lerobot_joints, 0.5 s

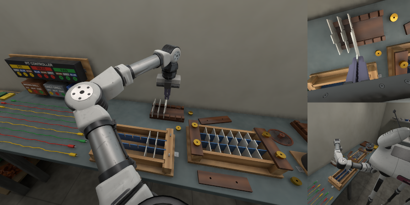R joints -52 108 82 90 72 98 138, 769 43 1039, 1 0 -100, 2 -100 0, 2. Torso joints 606. Base. Camera 254 16 1409, 77 15 -63, 19 -98 0
{"j1.pos": -52.4, "j2.pos": 108.0, "j3.pos": 81.6, "j4.pos": 90.4, "j5.pos": 72.1, "j6.pos": 97.6, "j7.pos": 138.1, "grip.pos": 2, "t1.pos": 606.4, "forward.pos": 0.0, "left.pos": 0.0, "turn_left.pos": 0.0}

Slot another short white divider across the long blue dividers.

{"j1.pos": -72.7, "j2.pos": 106.5, "j3.pos": 74.3, "j4.pos": 112.7, "j5.pos": 68.5, "j6.pos": 97.4, "j7.pos": 135.0, "grip.pos": 0, "t1.pos": 606.4, "forward.pos": 0.1, "left.pos": -0.2, "turn_left.pos": 0.0}
